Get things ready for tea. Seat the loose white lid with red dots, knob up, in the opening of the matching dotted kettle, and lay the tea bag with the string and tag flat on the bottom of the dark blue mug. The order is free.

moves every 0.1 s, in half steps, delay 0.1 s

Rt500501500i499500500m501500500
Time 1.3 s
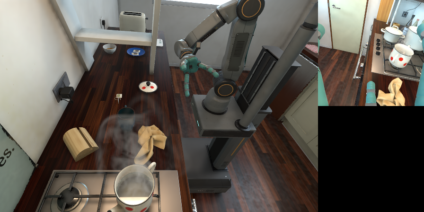C543 R542594388510507401405530493142t500418647i571541647m429541647e592535442

R489504506504502500500t500512500i490494500m510494500
R474510514513508501500
R451518524523514502500t500511499i491495499m509495499
R434524533530518501500t500507499i491495499m509495499
R421530538537522502500t500506500i490495500m510495500
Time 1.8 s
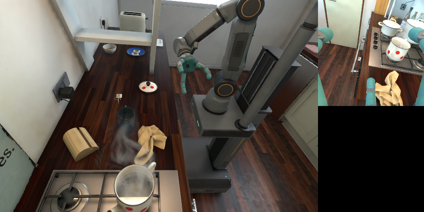C543 R537596391505515401405530500122t500431647i560534647m440534647e592535442

R415534540539524503500t500505500i490494500m510494500
R413534539540524503500t500506500i489494500m511494500
R413534539541524502500t500507500i490494500m510494500
R413534539541526502500t500508500i490494500m510494500
R413534539543526502500t500508500i490494500m510494500
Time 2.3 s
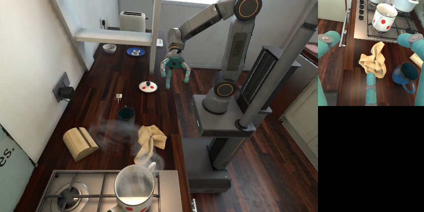C543 R518605399490543410406525523092t500441646i545526647m455526647e590535443

R414534537542526504500t500508500i490494500m510494500
R413534539542524504500t500509500i490494500m510494500
R414536537540524503500t500510500i490494500m510494500
R414538537540524503500t500512500i489494500m510494500
R415540535542526504500t500512500i489494500m511494500
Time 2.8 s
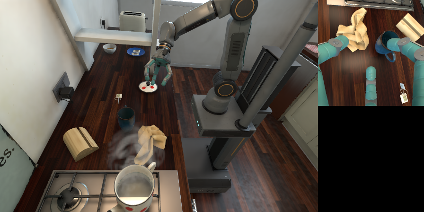C543 R499613408474567430412513545061t500455647i530517647m470517647e586536443

R417542536543526502500t500512500i489494500m511494500
R420544535545526503500t500512500i491494500m510494500
R420548535545526503500t500512500i495497500m505497500
R423554533545526503500t500512500i496498500m504498500
R426560532545526503500t500503499i495497498m505497498
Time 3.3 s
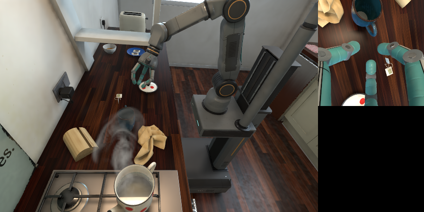C543 R481624416463584460422494562029t500473647i518510647m482510647e577538441

R431568530547526504500t500511495i482490491m518490491
R435572527547526504500t500504499i495497498m505497498
R441578523546526506500t500513496i487493493m512493493
R446582521546526506500t500499503i509505504m491505504
R454588518544526505500
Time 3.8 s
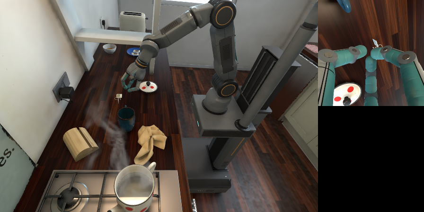C543 R466639423457590498435470570003t500486643i506503642m493503642e563543436

R459588516545524503500
R469582514539522503500
R478566510531516504500
R488544507522512504500
hold
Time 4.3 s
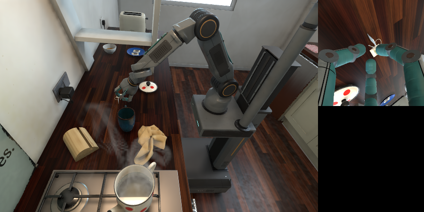C543 R458656427457585529447450568020t500481647i516509646m484509646e546553426

hold
R502500501
hold
hold
R495504506
R485512513500498500500
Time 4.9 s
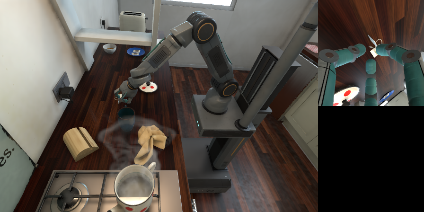C543 R458658428457584533448447567020t500481647i516509646m484509646e544555424

R475522519
R475528521
R480530519
R488528516
R493528515
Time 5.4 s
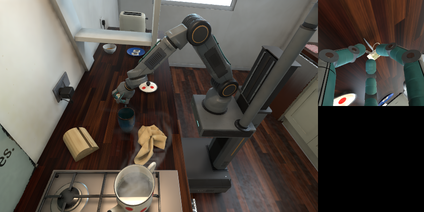C543 R454662430456584533448447567020t500481647i516509646m484509646e539559425

R498526514
R499522511
R501512507
hold
hold
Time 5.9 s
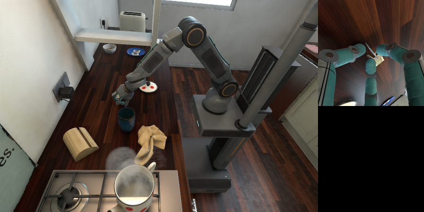C543 R453668433456584533448447567020t500481647i516509646m484509646e536561425

hold
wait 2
R502496501
R501496503
hold
hold
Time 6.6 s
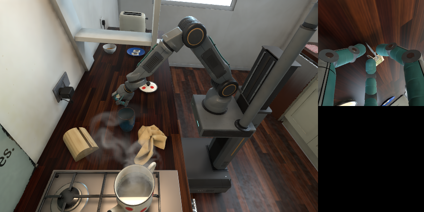C543 R453668433456584533448447567020t500482647i516509646m484509646e536561426

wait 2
Rt500505500i497498501m503498501
hold
Rt500505500i496498500m504498500
Rt500505500i495497500m505497500
Rt500505500i495497500m505497500
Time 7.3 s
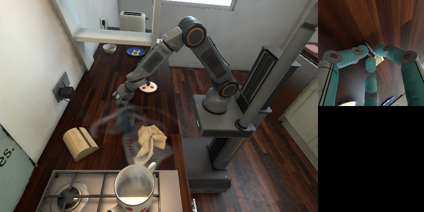C543 R453668433456584533448447567012t500487647i513507647m487507647e536561426

Rt500505500i495497500m505497500
Rt500505500i495497500m505497500
Rt500505500i498499499m506497499
Rt500500499m506497499
Rt500499499m507497499
